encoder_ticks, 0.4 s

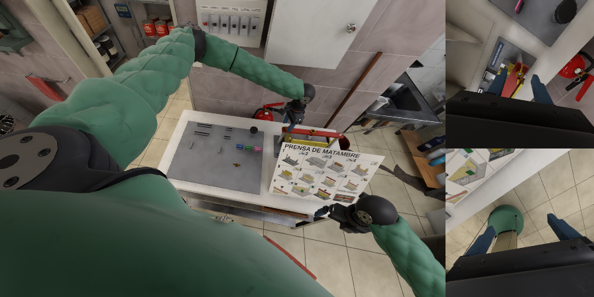R joints -5 55 -26 138 44 -98 52, 412 -305 162, 0 0 -100, 0 -100 0, 110. L joints 84 23 -109 90 83 -68 -164, 786 -3 187, 0 1 -100, 80 60 0, 50. Torso joints 927. Base. Head 29 57. Camera 124 29 852, 47 26 -85, 48 -88 -1
1989,2677,1754,3622,2553,938,2637,110,3001,2304,803,3068,2998,1269,186,50,927,0,0,2048,2373,2700

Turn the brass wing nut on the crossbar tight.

1988,2676,1753,3621,2552,939,2637,110,2988,2309,822,3067,2988,1258,705,50,929,0,0,2048,2373,2700
